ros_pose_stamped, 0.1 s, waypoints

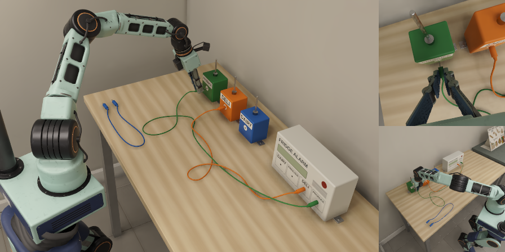R 688 179 64, 33 -8 -94, -22 -98 1, 12. Base. Camera -298 -935 1052, 51 60 -62, 77 -64 2
pose: {position: {x: 0.6881, y: 0.1790, z: 0.0644}, orientation: {x: 0.980, y: -0.107, z: 0.168, w: 0.021}}
gripper: {position: 0.0116}
base: {forward: 0.0000, left: 0.0000, turn_left: 0.000}

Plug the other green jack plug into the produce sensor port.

pose: {position: {x: 0.7008, y: 0.1761, z: 0.0642}, orientation: {x: 0.980, y: -0.107, z: 0.169, w: 0.021}}
gripper: {position: 0.0000}
base: {forward: -0.0005, left: 0.0002, turn_left: 0.000}
